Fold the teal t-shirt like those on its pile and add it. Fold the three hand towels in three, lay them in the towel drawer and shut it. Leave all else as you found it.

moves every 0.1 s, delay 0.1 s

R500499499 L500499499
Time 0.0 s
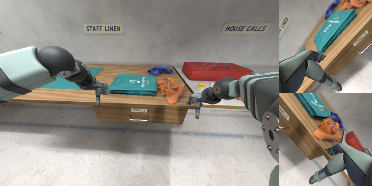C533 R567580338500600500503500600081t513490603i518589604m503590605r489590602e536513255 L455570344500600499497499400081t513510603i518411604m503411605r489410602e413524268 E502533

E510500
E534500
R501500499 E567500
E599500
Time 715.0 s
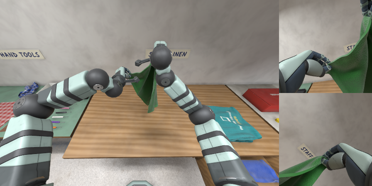C542 R523546373514573567510432572000t512539602i515551606m502548605r489543602e564582305 L485572367538567564540551423000t516463603i522453605m504454605r489459602e417560297 E500542

R498506501 L489489504499501511500
R497507501 L491489504499500511500
R498507502 L491489505500500511500
R499507502500501500500 L492489505500501511500
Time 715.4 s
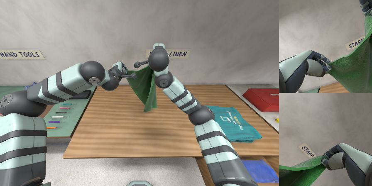C542 R522549374515573566510432573000t512539602i515551606m502548605r489543602e564583305 L480567370526573563529556423000t516463603i522453605m504454605r489459602e416553294 E500542

R498507501499501499500 L491489505500501511500
R497506501 L490489505500501511500
R497507501 L490488504500501511500
R498508501 L491488505500500511500
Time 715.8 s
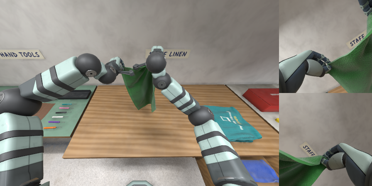C542 R521552375516574566510433573000t512539602i515551606m502548605r489543602e564583305 L475563373514577562518560422000t516463603i522453605m504454605r489459602e415549292 E500542

R499508501500501500500 L491488505500500511500
R499507502499501499500 L491489505500501511500
R499507502 L491488505499501511500
R497507501 L491489504499500511500
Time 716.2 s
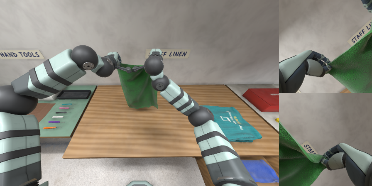C542 R520555377517574565510433574000t512539602i515551606m502548605r489543602e564584305 L471559375504579562509561422000t516463603i522453605m504454605r489459602e415546291 E500542

R499504499 L495493502500500507500
L499497499
hold
hold
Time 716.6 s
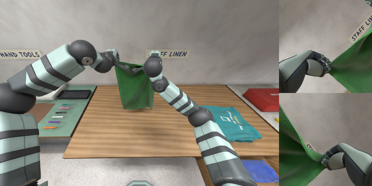C542 R520557377517574565510433574000t512539602i515551606m502548605r489543602e564585305 L469557376497579561503561421000t516463603i522453605m504454605r489459602e416544291 E500542

hold
hold
hold
hold
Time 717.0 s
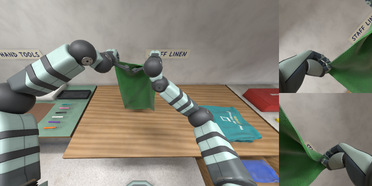C542 R520557377517574565510433574000t512539602i515551606m502548605r489543602e564585305 L469557376497579561504561421000t516463603i522453605m504454605r489459602e416544291 E500542

hold
hold
hold
hold
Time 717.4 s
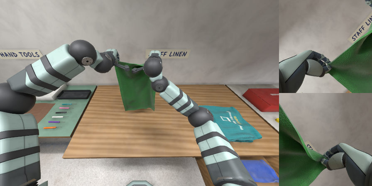C542 R520557377517574565510433574000t512539602i515551606m502548605r489543602e564585305 L469557376497579561504561421000t516463603i522453605m504454605r489459602e416544291 E500542

hold
hold
hold
hold
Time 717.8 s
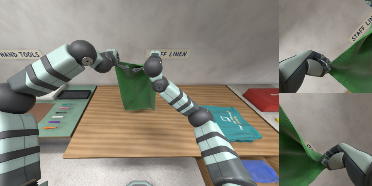C542 R520557377517574565510433574000t512539602i515551606m502548605r489543602e564585305 L469557376497579561504561421000t516463603i522453605m504454605r489459602e416544291 E500542

hold
hold
hold
hold
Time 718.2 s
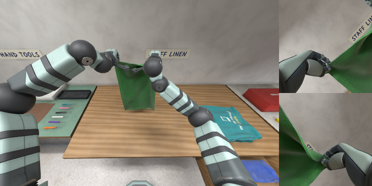C542 R520557377517574565510433574000t512539602i515551606m502548605r489543602e564585305 L469557376497579561504561421000t516463603i522453605m504454605r489459602e416544291 E500542

hold
hold
hold
hold
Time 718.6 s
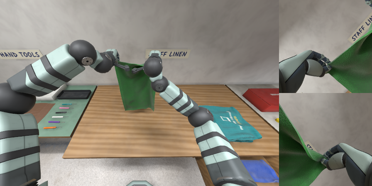C542 R520557377517574565510433574000t512539602i515551606m502548605r489543602e564585305 L469557376497579561504561421000t516463603i522453605m504454605r489459602e416544291 E500542

hold
hold
hold
hold
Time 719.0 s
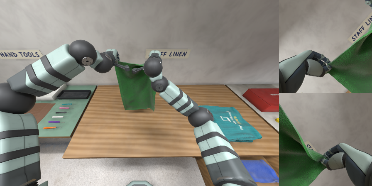C542 R520557377517574565510433574000t512539602i515551606m502548605r489543602e564585305 L469557376497579561504561421000t516463603i522453605m504454605r489459602e416544291 E500542

hold
hold
hold
hold
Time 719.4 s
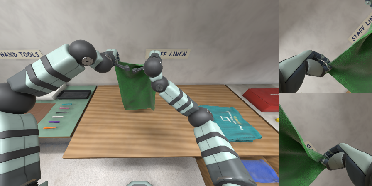C542 R520557377517574565510433574000t512539602i515551606m502548605r489543602e564585305 L469557376497579561504561421000t516463603i522453605m504454605r489459602e416544291 E500542

hold
hold
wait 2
R501502491 L500501491501500500500e497505501
R501504483501499499500 L501503483
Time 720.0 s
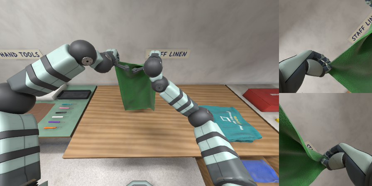C542 R520557377517574565510433574000t512539602i515551606m502548605r489543602e564585305 L469557376497579561504562421000t516463603i522453605m504454605r489459602e416544291 E500542

R502505479 L501504479502500500500e494498496
R502505479500499499500 L501503479e494493493
R502505479500498499500 L501504479501500501500e496490492
R502505480501498499500 L501505480501500501500e497488491
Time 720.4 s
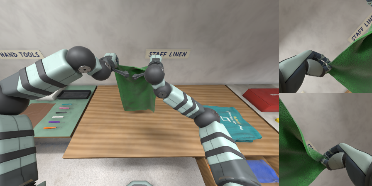C542 R520560369517573566508432573000t512539602i515551606m502548605r489543602e570585304 L469559368498577563504563423000t516463603i522453605m504454605r489459602e414543289 E500542

R501505480501499499500 L501504481502500500500e498488491
R502505480500499499500 L501504480e498488490
R501505480500499499500 L501504479501500500500e500487490
R501506480500498499500 L501504480501500500500e501486490
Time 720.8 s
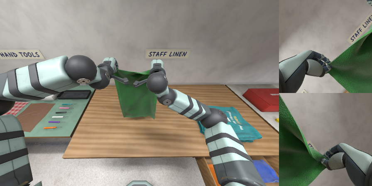C542 R521562361517572567505432573000t512539602i515551606m502548605r489543602e576584303 L469561360497576565503565424000t516463603i522453605m504454605r489459602e413537284 E500542

R502505480501498499500 L501504480501500500500e502486490
R502505480 L501504480501500500500e504485490
R502505480500499499500 L501504480501500501500e505485490
R501505480500499498500 L501504480502500501500e507484489
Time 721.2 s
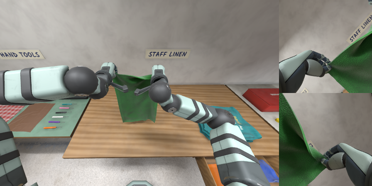C542 R521565353516571568502431572000t512539602i515551606m502548605r489543602e581583301 L469563353498575567503567425000t516463603i522453605m504454605r489459602e414531280 E500542

R501505480501499498500 L501504480e508484488
R501505480501498499500 L501504480501500500500e510483488
R501505480 L501504480501500500500e511483487
R501506480500499499500 L501504480502500500500e514483486
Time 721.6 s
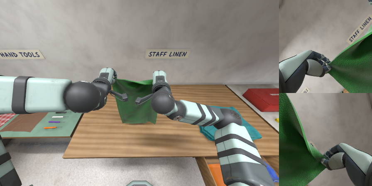C542 R522567345516570569499430571000t513539602i515551606m502548605r489543602e585581300 L469565345497573568503568427000t516463603i522453605m504454605r489459602e417524274 E500542

R501505480500499499500 L500504480e516483485
R501505480500498499500 L500504480501500500500e518482485
R501505480501498499500 L501505480501500500500e521482484
R501506482501499499500 L501506482e523485484
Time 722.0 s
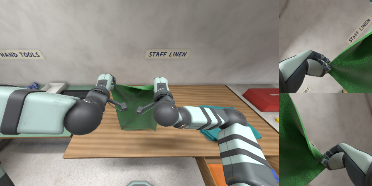C542 R522570336515570570496430571000t513540602i515551606m502548605r489543602e588579298 L469567336497571570503570429000t516463603i522453605m504454605r489459602e426514265 E500542

R500510492 L500509492501500500500e522490492
R500514503 L500513503e520496501
R499516509 L499516509e519499506
R499516510 L499516510e520500507
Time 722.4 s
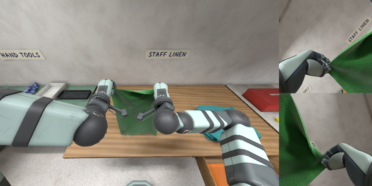C542 R522575336515569570496429571000t513540602i515551606m502548605r489543602e589579298 L469571336497571571503571429000t516463603i522453605m504454605r489459602e433510264 E500542

R499516509 L499516509e521500507
R500516508 L500515508e520502508
R500516510499499500500 L500516510499500500500
R499517514498499499500 L499517514498500500500
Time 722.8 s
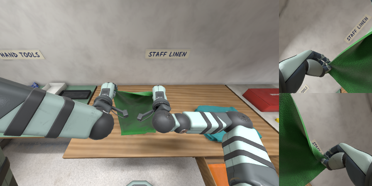C542 R522582340515569570495429571000t513540602i515551606m502548605r489543602e591581296 L469578340497571571503571429000t516463603i522453605m504454605r489459602e442510266 E500542

R498518517498500499500 L498518517498500500500
R497518517498500500500 L498518517498500500500
R498517516498500500500 L498518516498500500500
R499517516498500500500 L499517515498500500500
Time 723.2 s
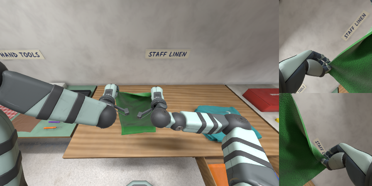C542 R522591348516572568495432573000t513539602i515551606m502548605r489543602e592585295 L469588348497574568503568427000t516463603i522453605m504454605r489459602e440517276 E500542

R499518516498501501500 L499518516498500500500
R499521517498502502500 L499520518498500500500
R499521519498502502500 L499521519
R499521519498502503500 L499522519499500500500
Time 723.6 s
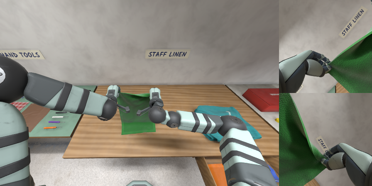C542 R521599355516574565497434575000t513539602i515551606m502548605r489543602e590587296 L468595355497575566503566425000t516463603i522453605m504454605r489459602e438521281 E500542

R499521519498503503500 L500521518498500500500
R499521518499503503500 L500520517498500499500
R499521518499502502500 L499521517498500499500
R499521518498502502500 L499521518498500500500
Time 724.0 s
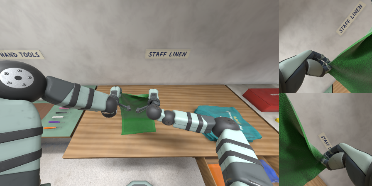C542 R521608364515576563503436577000t513539602i515551606m502548605r489543602e588591296 L468605363497577564503564423000t516463603i522453605m504454605r489459602e437528287 E500542

R499521518498503503500 L499521518
R499521519499503503500 L500521519499500500500
R499521519 L499521520
R499522520 L499521520
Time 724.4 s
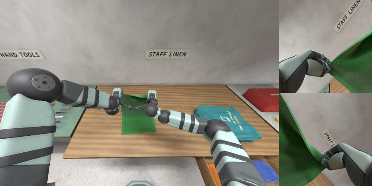C542 R521618372515578560508438578000t512539602i515551606m502548605r489543602e583596297 L468614372497579562503562421000t516463603i522453605m504454605r489459602e439535293 E500542

R499522521 L499521520
R499522521 L499522521
R499522521e484515500 L499522521
R499522521 L499522521
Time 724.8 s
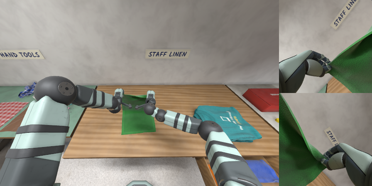C542 R520628382515578560508438578000t512539602i515551606m502548605r489543602e578600298 L467624382497579562503562421000t516463603i522453605m504454605r489459602e443544298 E500542

R499522521500500500500 L499522521
R499522520 L499522521
R499523520 L500522521
R499522521 L499521521
